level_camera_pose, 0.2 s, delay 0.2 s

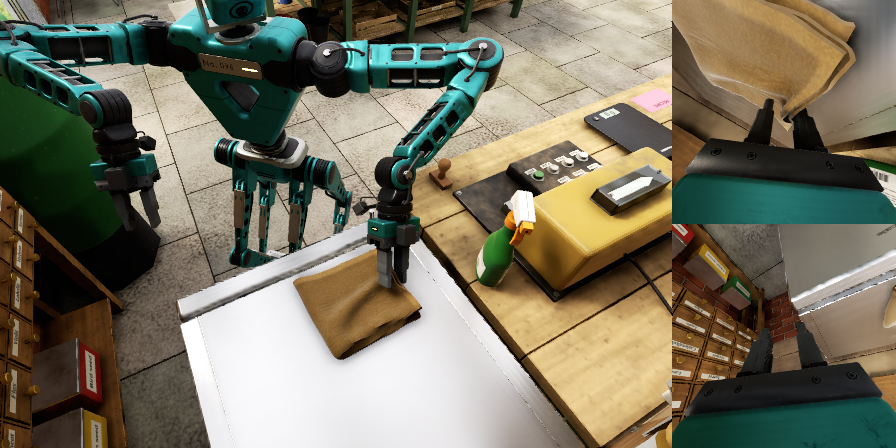R -386 554 448, 6 88 -47, 99 0 13, 35. L 96 663 380, -1 77 -64, 82 37 43, 30. Camera 697, -2 79 62, 100 3 0
R404638362506588453599500513035 L524666345499577436582537543030

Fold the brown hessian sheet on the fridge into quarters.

L530660349500581441583533545050
